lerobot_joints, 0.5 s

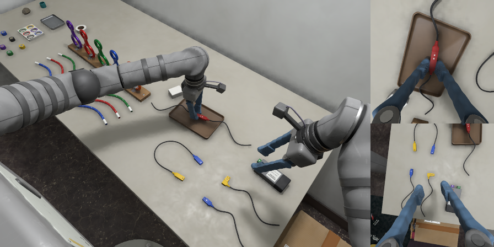R joints 49 42 -39 102 -137 124 84, 505 -188 947, -8 43 -90, 98 17 -1, 40. L joints 57 15 -58 63 90 -110 -7, 635 112 785, 1 -7 -100, -98 -17 0, 13. Camera 134 -207 1525, 48 35 -81, 60 -80 1
{"right_j1.pos": 49.2, "right_j2.pos": 42.3, "right_j3.pos": -38.6, "right_j4.pos": 101.5, "right_j5.pos": -137.0, "right_j6.pos": 124.0, "right_j7.pos": 83.7, "right_grip.pos": 32, "left_j1.pos": 57.3, "left_j2.pos": 15.2, "left_j3.pos": -57.8, "left_j4.pos": 63.0, "left_j5.pos": 90.2, "left_j6.pos": -109.9, "left_j7.pos": -7.0, "left_grip.pos": 10}

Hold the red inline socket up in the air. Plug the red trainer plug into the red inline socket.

{"right_j1.pos": 49.2, "right_j2.pos": 42.3, "right_j3.pos": -38.6, "right_j4.pos": 101.5, "right_j5.pos": -136.9, "right_j6.pos": 124.0, "right_j7.pos": 83.6, "right_grip.pos": 32, "left_j1.pos": 56.3, "left_j2.pos": 14.8, "left_j3.pos": -58.0, "left_j4.pos": 61.8, "left_j5.pos": 87.8, "left_j6.pos": -107.1, "left_j7.pos": -9.0, "left_grip.pos": 22}
